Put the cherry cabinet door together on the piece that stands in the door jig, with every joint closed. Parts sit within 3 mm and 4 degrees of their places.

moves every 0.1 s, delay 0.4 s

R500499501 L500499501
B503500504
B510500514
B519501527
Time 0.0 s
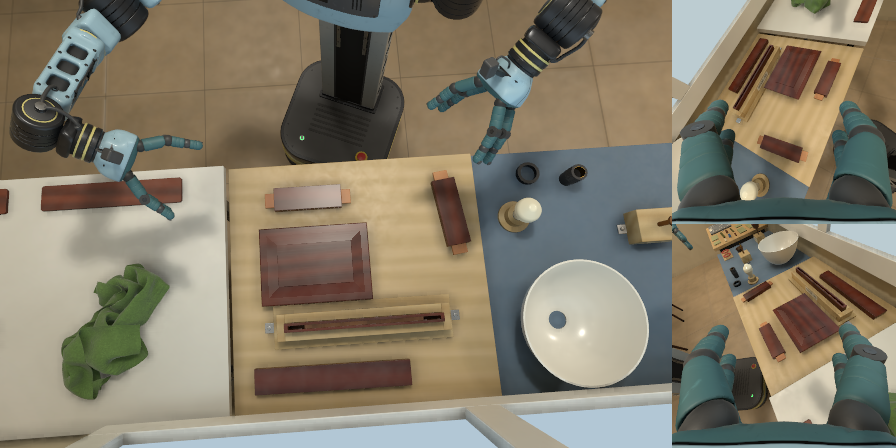C580 R429687303581554477462519409112t519434631i519566631m481566631r481434631e394686386 L554680323447567448451525583112t519566631i519434631m481434631r481566631e622667413

B528502541
B537502553
B544503562
B549503569
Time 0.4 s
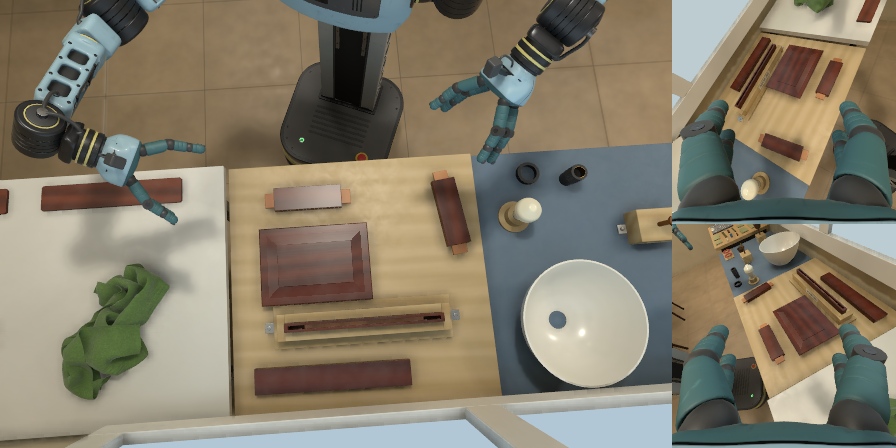C580 R433687297582554480466518408112t519434631i519566631m481566631r481434631e394686377 L557679322449567446448525581112t519566631i519434631m481434631r481566631e621667413

B551504574
B552504576
B552505575
R501499503 L501500503 B550504571
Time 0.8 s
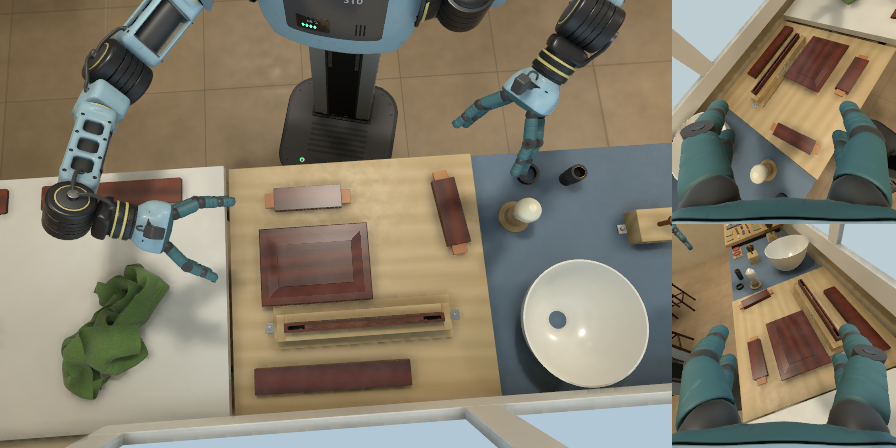C580 R454687268584554495483519403112t519434631i519566631m481566631r481434631e401686341 L571680314459567438434525571112t519566631i519434631m481434631r481566631e618667416

B545504565
B539503556
B531502545
B523501533
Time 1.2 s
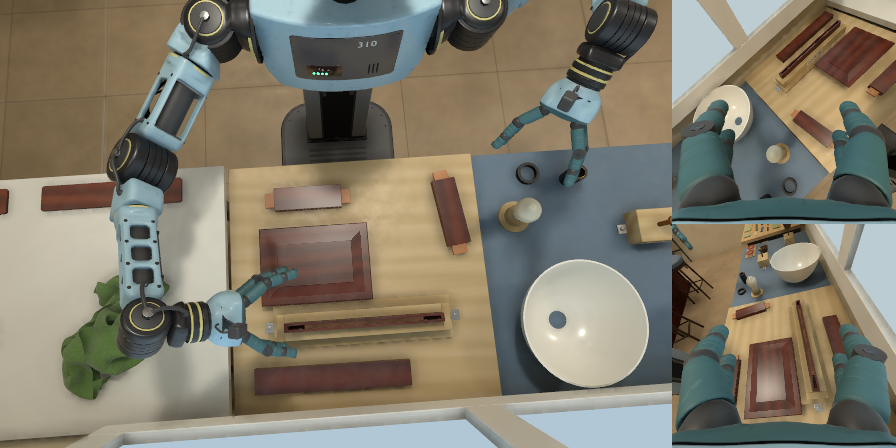C580 R486688238583554514504519402112t519434631i519566631m481566631r481434631e419686299 L590680309474567431420525555112t519566631i519434631m481434631r481566631e614667420

B513500519
hold
hold
hold
